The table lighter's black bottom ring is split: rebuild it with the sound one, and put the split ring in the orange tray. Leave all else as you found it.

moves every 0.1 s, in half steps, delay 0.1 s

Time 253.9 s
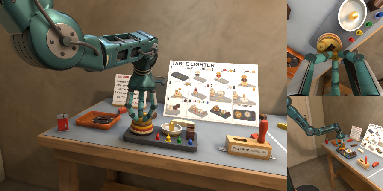C514 R503555399498600493484493402017t500484652i514508652m485508652e462499332

hold
hold
R500496500500498498500t500508496i490494495m510493495
R500496500500496498500t500503499i496498499m504498499
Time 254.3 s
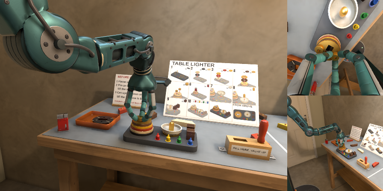C514 R503555399498600494478494403017t500484652i514508652m485508652e462499331

R500496500500492500500t500499500i501500500m499500500
R500498500500484500500t500499500
R500498498500448500500t500498499i501501499m499501499
R500496498498408500500t500498499i502501499m498501499
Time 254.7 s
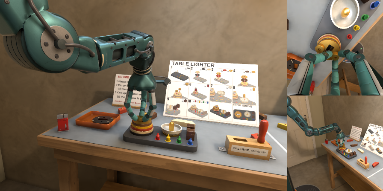C514 R503554399499600494484494402020t500482652i516509653m484509653e462499331

R500496500500384500500t500497500i503502500m497502500
R500498502500378500500i502501500
R500498500500378500500
R500496500500378500500t500499500i501501500
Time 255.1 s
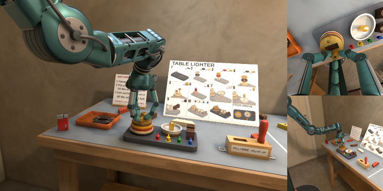C514 R503554399505600495562493422026t500479652i518511652m481511652e471493338

R500498500500380502500t500499500
R500498500500380502500
R500498500500380500500
R500500500500380498500
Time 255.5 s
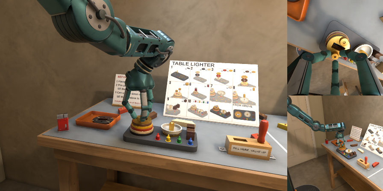C514 R503553398507600500600493495028t500478652i519511652m481511652e477482348

R498500500498380498500
R498498500498380500500
R498498500498378500500
R500498500498378498500
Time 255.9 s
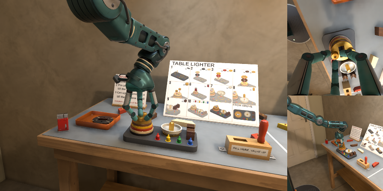C514 R503553398505600505570493571028t500478652i519511652m481511652e478472357

R500500500498378498500
R500500502498380498500
R500500502500380498500
R498502500500378498500
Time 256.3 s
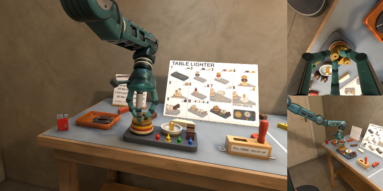C514 R503553399500600507492493599028t500478652i519511652m481511652e470479356

R500502500498378498500
R500500500498378498500
R500502500500380500500
R500504498500380500500
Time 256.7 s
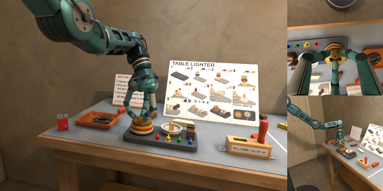C514 R503553399495600504420494559028t500478652i519511652m481511652e462490347

R500504500500380498500
R500502500500380498500
R498502500500380500500
R500502500502388500500
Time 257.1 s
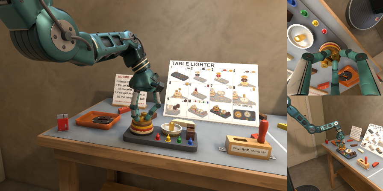C514 R503554399494600498402494479028t500478652i519511652m481511652e459498337

R502502500502426498500
R502502500502470498500
hold
hold
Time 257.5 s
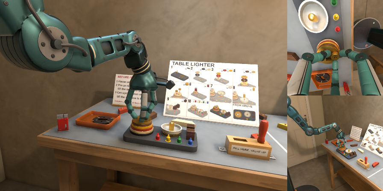C514 R503554399496600496421494439028t500478652i519511652m481511652e459499333

Rt500502500i498499500m502499500
Rt500504500i497498500m504498500
Rt500504500
Rt500504500i496498500m503498500
Rt500501500i498499500m502499499
